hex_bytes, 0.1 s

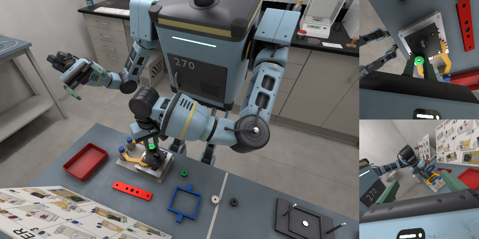R -327 387 578, 73 7 -68, -65 40 -65, 110. L -99 546 421, 0 100 0, -88 0 -48, 22. Base. Camera 618, 0 70 72, 100 -1 0

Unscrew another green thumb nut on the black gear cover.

8008008008008008000007FF8008007FE81B5CCA9C800800800
